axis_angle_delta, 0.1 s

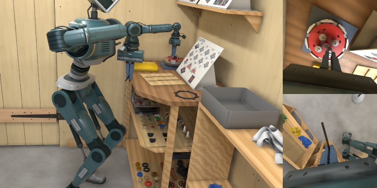R 382 -356 1027, 0 0 -100, -99 -13 0, 4. L 398 628 946, 0 0 -100, 56 -83 0, 8. Base. Camera 758 -1472 1388, -25 90 -35, 95 30 7

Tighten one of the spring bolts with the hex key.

right position: 0.0 0.0 0.0; gripper: 0.0
left rotation: 0.00 0.00 -1.00 6.0; gripper: 0.0
base: 0.0 0.0 0.0
